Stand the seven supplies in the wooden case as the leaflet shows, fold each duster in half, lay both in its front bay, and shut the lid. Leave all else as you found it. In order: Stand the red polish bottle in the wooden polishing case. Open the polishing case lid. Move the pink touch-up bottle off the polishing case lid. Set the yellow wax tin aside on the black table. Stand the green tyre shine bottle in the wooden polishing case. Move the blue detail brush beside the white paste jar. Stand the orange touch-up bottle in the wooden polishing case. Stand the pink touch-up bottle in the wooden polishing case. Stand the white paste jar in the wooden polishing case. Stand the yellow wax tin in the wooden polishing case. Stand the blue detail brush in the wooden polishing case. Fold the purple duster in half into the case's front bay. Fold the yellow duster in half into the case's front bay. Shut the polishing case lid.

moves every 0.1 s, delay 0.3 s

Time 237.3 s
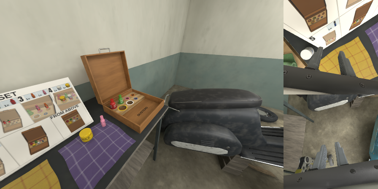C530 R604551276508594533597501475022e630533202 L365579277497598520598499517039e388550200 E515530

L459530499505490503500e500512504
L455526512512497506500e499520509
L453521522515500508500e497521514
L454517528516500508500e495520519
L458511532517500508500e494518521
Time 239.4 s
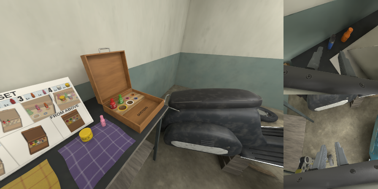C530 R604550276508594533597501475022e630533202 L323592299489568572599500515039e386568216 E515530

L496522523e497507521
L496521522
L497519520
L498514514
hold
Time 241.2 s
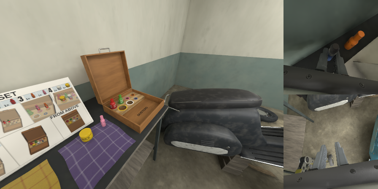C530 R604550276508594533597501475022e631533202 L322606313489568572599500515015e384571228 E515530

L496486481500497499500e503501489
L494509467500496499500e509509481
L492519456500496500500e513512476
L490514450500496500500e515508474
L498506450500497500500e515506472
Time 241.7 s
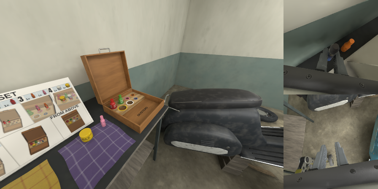C530 R604551276508594533597501475022e630533202 L320594307487568572598500518015e384569222 E515530

L511499456
L518494471500502501500e514489464
L517495489e502459464
L515498500500502499500e495445472
L514499501500502499500e495450483
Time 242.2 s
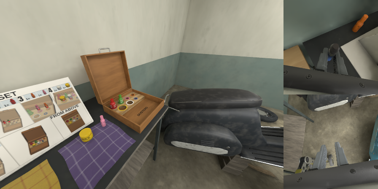C530 R604550276508594533597501475022e630533202 L321599282483568571597500523015e393570205 E515530

L514499502500502500500e498462490
L514499502500502500500e499469494
L514499502501503499500e500472496
L511508501e497483501
L506521501500501500500
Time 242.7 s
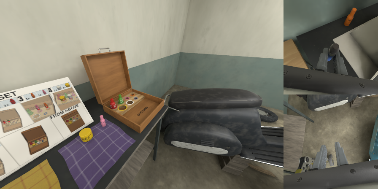C530 R604550276508594533597501475022e630533202 L329597281486568572598501518015e391546195 E515530

L502523501
L500515500
L500508500
L500504500
hold
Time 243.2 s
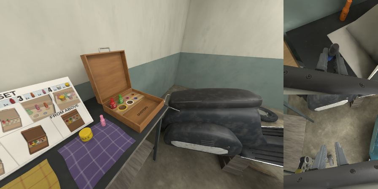C530 R604550276508594533597501475022e631533202 L333604281488568572599500516015e390544196 E515530

hold
L500501500500500500529
hold
hold
hold
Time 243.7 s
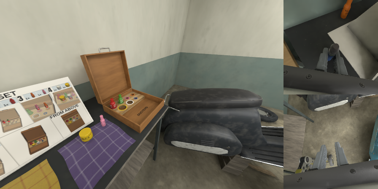C530 R604550276508594533597501475022e630533202 L333606282488568572599500516017e390545196 E515530

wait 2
L500495501
L500481503503501500500
L500468506507502501500e502492496
L500464508509504502500e502491497
L500466511510507501500e498496502
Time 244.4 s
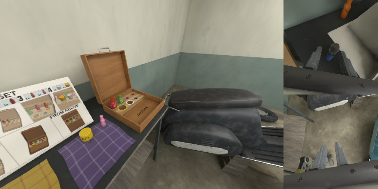C530 R604550276508594533597501475022e631533202 L333604282489568573599500516044e391544196 E515530

L497474516510509500500e494507509
L495483522509512501500e489516518
L491492529506514500500
L490501533503515500500
L493508536499514500500
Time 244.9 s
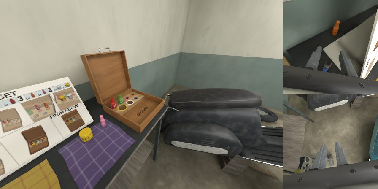C530 R604551276508594533597501475022e630533202 L332587290499553585600500501044e388545199 E515530

L496514535496513501500
L500519533495511501500
L503519527496508501500
L502511514498504501500
hold
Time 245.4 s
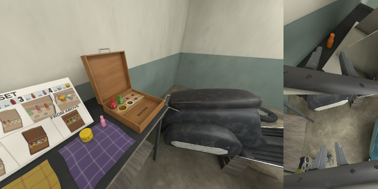C530 R604551276508594533597501475022e630533202 L329591307520553582597500477044e377550226 E515530

hold
hold
L502507510500500500504
L505514520
L507517526
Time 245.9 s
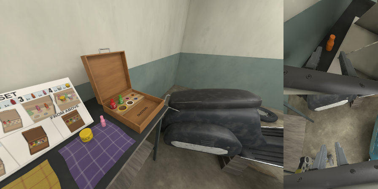C530 R604551276508594533597501475022e630533202 L330595312524556579596500471044e377550231 E515530

L507518525
L507516524
L506514520
L503508511
hold
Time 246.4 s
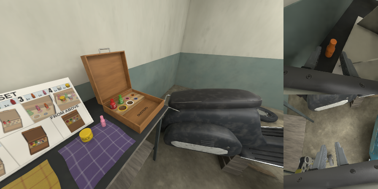C530 R604551276508594533597501475022e630533202 L333603323524556579596500471048e377554241 E515530

hold
hold
hold
L500500500500500500460
L500500500500500500460
L500500500500500500470
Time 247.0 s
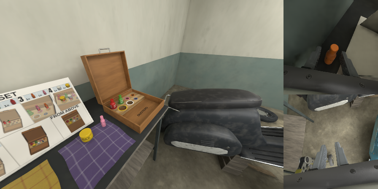C530 R604551276508594533597501475022e630533202 L334606328524556579596500471048e377555243 E515530

hold
L499495495
L496486487
L491480475500499500500
L486480464
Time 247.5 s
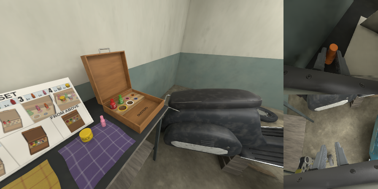C530 R604551276508594533597501475022e630533202 L334605327524556579596500471023e377554242 E515530

L483483456500499500500
L483485454
L483487454
L484490453
L490492452
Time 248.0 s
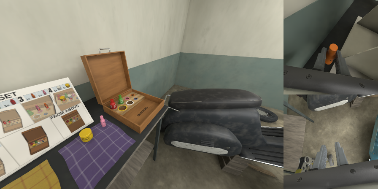C530 R604551276508594533597501475022e630533202 L327596309522556580596500473023e377550230 E515530

L499493451500503500500
L506495455500505500500
L510497465500505499500
L510499478500504499500
L505500491
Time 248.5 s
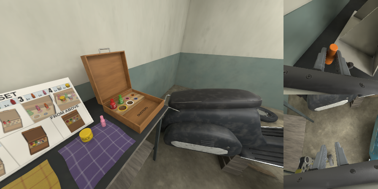C530 R604551276508594533597501475022e630533202 L322591283524556579596500470023e378547221 E515530

hold
hold
hold
Le501505499
Le502511499
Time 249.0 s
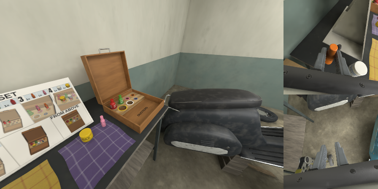C530 R604551276508594533597501475022e630533202 L325590275528556578594500466023e379547217 E515530

Le503515500
Le502514502
Le502513503
Le502513504
Le502512504
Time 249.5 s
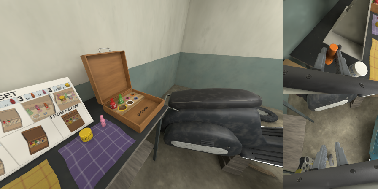C530 R604550276508594533597501475022e631533202 L325590275528556578594500466022e380552218 E515530

hold
hold
hold
hold
L501499500500501500500
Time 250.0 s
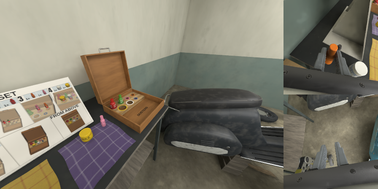C530 R604550276508594533597501475022e630533202 L325590275528556578594499466022e381557219 E515530

L509498497500505500500
L518497493500510500500
L526496489500515500500
L530495488501518500500
L531495489500519500500
L532495491500519500500e501494491
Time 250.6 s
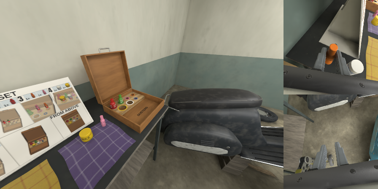C530 R604550276508594533597501475022e630533202 L332589272539556573589500453023e382556216 E515530

L534496493500518499500e502489487
L536495496500517499500e504486484
L543495504500516500500e507485480
L550495511500515500500e508491481
L551494516500514499500e507497487
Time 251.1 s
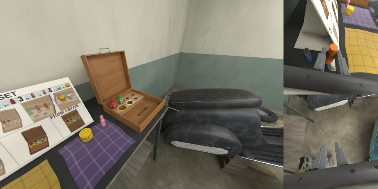C530 R604550276508594533597501475022e631533202 L351586268561556556568500426023e384553209 E515530

L547493522501513499500
L541491531501506500500
L535488539500498500500
L527486544500493500500
L520484549501490500500
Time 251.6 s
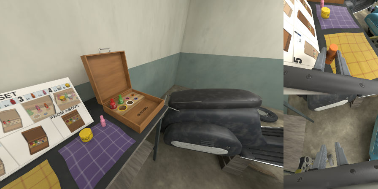C530 R604551276508594533597501475022e631533202 L377583278572556540549500413022e386550203 E515530

L517483551501488500500
L517483551500487500500e491498517
L518485551500487500500
L518488549501487500500
L514493537501484500500
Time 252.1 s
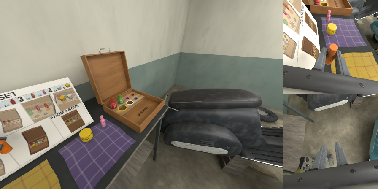C530 R604551276508594533597501475022e630533202 L388576301566556550561500421022e383548209 E515530

L509498525501482500500
L506502518501481500500
L507504516501480500500
L508504514500480500500
L509504513500481500500e499472502
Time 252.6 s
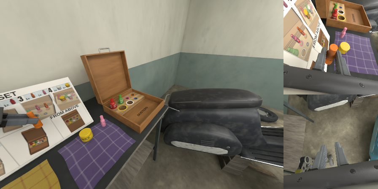C530 R604550276508594533597501475022e630533202 L396573321549556566581500441022e381543213 E515530

L510503513501485500500
L511502512500488500500e498466515
L514502511500490500500e498470519
L523500512500494499500e495495519
L527498514500495499500e491520518
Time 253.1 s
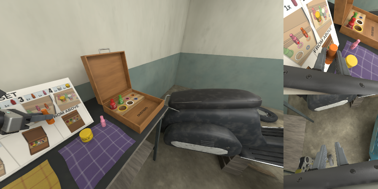C530 R604551276508594533597501475022e631533202 L402575329523557579596500472022e380527216 E515530

L528498516500495500500
L534496520501494500500
L542495522500494500500
L545493524500493500500
L546493524501493500500
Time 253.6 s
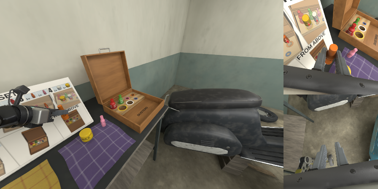C530 R604551276508594533597501475022e630533202 L417575337515556581598500482022e376534229 E515530

L546494524501493500500
L546495523500493500500
L546495523500493500500
L546495524500494500500
L545496523500495500500
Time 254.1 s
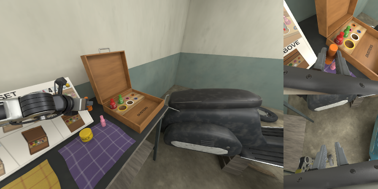C530 R604551276508594533597501475022e631533202 L443571350504556583600500495022e379538267 E515530

Re499500500 L543496521500496500500e540494549
L537497517500497500500e534493537
L528497511500498500500e527495525
L516499505
L506499502
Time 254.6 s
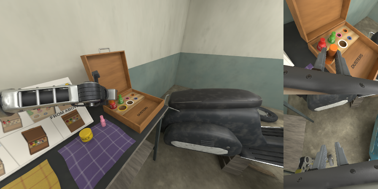C530 R604550276508594533597501475022e630533202 L465569361497556583600500504022e399537296 E515530

hold
L500500500500500500500
hold
B500500492
B500500476
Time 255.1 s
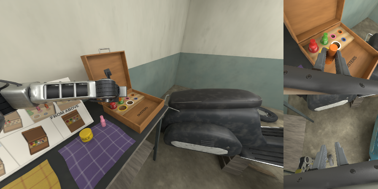C530 R604551276508594533597501475022e630533202 L471569364495556583600500506022e403537300 E515530

R501500499 B500500458
L502500500 B500500447
B500500445
B500500450
B500500463
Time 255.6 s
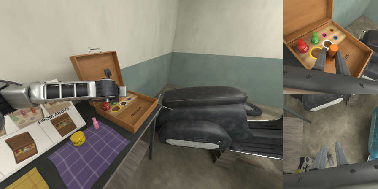C530 R604551276508594533597501475022e630533202 L471569364495556583600500506022e404537300 E515530

L499500499 B500500481
B505500493
R499500501 L498500500 B518500492
B533500484
B546499476
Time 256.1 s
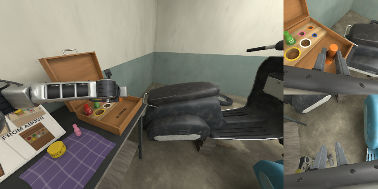C530 R604551276508594534597501475022e631533202 L471569363495556583600500506022e404537300 E515530

R501501501 L501501502 B553498472
B554498471
L501500500 B550499473
B542499478
B529500485
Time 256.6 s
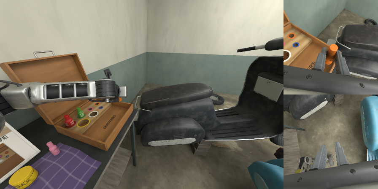C530 R604551276508594533597501475022e630533201 L471569364495556583600500506022e403537300 E515530

L499499498 B513500493
B501500503
L499498498 B497500515
B499500526
R499500502 L499501501 B500500537
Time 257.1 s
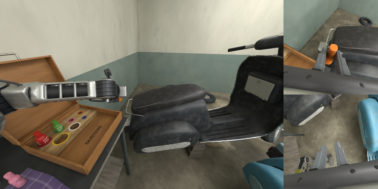C530 R604551276508594533597501475022e630533202 L470569363495556583600500506022e403537300 E515530

R499500502 B501500548
B501500557
L499500500500499500500 B501500564
L499500500 B500500570
R499500500 B500500574
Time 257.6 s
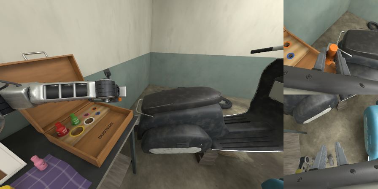C530 R604551276508594533597501475022e630533202 L470569363495556583600500506022e403537300 E515530

B500500576
L500500500 B500500576
B500500574
B500500571
B500500566
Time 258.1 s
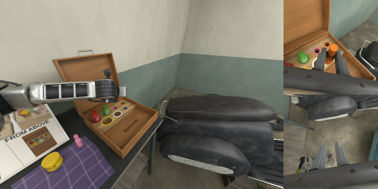C530 R604551276508594533597501475022e630533202 L470569363495556583600500506022e403537299 E515530

B500500559
B500500550
L501500500 B500500540
R501500500 B500500529
R501500499 L501500500 B500500518
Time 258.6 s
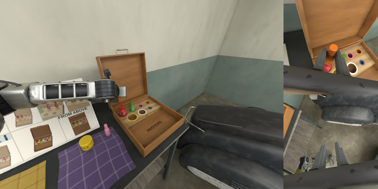C530 R604551276508594533597501475022e631533202 L470569363495556583600500506022e403537299 E515530

hold
L501500500
hold
hold
hold
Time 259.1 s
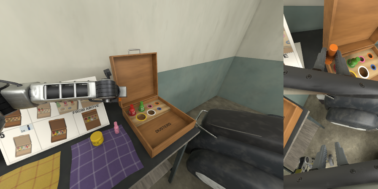C530 R604551276508594533597501475022e630533202 L470569363495556583600500506022e403537300 E515530

hold
L502500501
L512503506500501500500
L524506513500502500500
L534509519500502500500
L541510523500503500500
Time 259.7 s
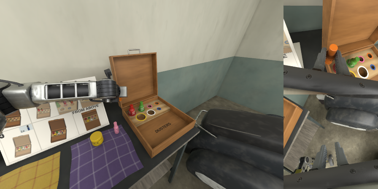C530 R604551276508594533597501475022e631533202 L474570365495556583600500506022e406537301 E515530

L544511524500504500500
L545511524501504500500
L544511524501503500500e542502514
L544511524500503500500e543503511
L545510524500504499500e544507508
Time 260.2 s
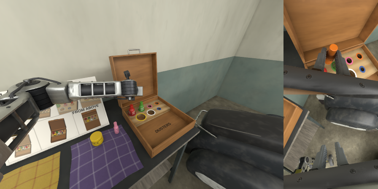C530 R604551276508594533597501475022e630533202 L494575377499556583600500500022e425540312 E515530

L544511524500504499500e545508505
L544510524501503500500e549505502
L543512523501503500500e549507498
L537518520500503500500
L527525515500503499500
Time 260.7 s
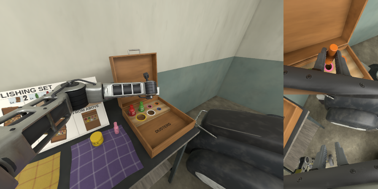C530 R604551276508594533597501475022e630533202 L521582391504556583600501494022e451543315 E515530

L515528508
L505526503
L500516500
L499506500
hold
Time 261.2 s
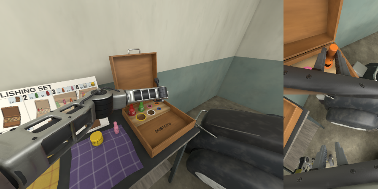C530 R604551276508594533597501475022e630533202 L531594397507556582600500491022e468550312 E515530

hold
L501501501
L501503501
L501508500
L500511500e504502499
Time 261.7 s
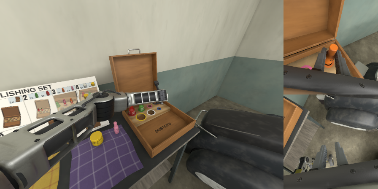C530 R604551276508594533597501475022e630533202 L531596397508556582600500491022e468551312 E515530

L500513500e506500499
L500513500
L500511500
L500508500
hold
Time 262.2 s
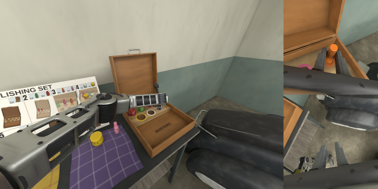C530 R604551276508594533597501475022e630533202 L532602397508556582600500491022e471553311 E515530

L500501500
hold
hold
L500501500500500500512
hold
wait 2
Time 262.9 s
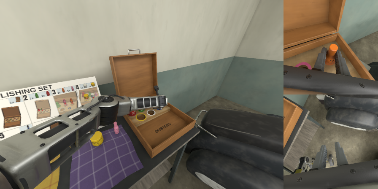C530 R604551276508594533597501475022e630533202 L532604397508556583600500491025e471554311 E515530

L499495494
L498487482
L494480470
L489477461498500501500
L480481459495499501500
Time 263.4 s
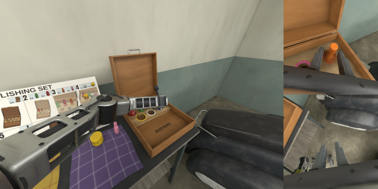C530 R604551276508594533597501475022e630533202 L531601393508556583600500491034e467552312 E515530

L469488460492499500500e459484505
L461494463490499501500
L457497464489499501500
L458497464489499501500
L458497464489499501500
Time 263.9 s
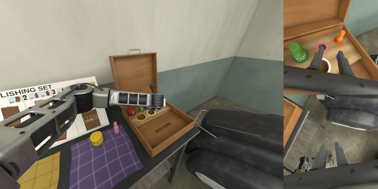C530 R604551276508594533597501475022e630533202 L516592370506566575600500492034e445544315 E515530

L458497464489499501500
L457497463489499501500e460492486
L458497463489499501500e459491483
L458497464489499501500e460491481
L458497464489499501500
